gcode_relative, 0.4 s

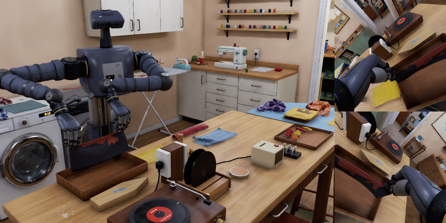R 479 -376 202, 2 0 -100, 98 18 2, 0, tips 13 46 123, 21 49 125, 1 51 127, -13 47 122, -27 49 109. L 435 -141 202, 2 0 -100, -98 -18 -2, 0, tips 17 -43 126, 23 -55 127, 5 -49 127, -13 -47 122, -28 -49 109. Base. Camera 1724 -780 734, -78 55 -30, 59 81 -2

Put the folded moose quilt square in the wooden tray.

T1 G91 G1 X-35.9 Y-6.6 Z-16.1 A-1.6 B8.8 C-0.3 S0.0
T2 G91 G1 X-36.4 Y-6.7 Z-16.0 A-1.5 B8.9 C0.2 S0.0
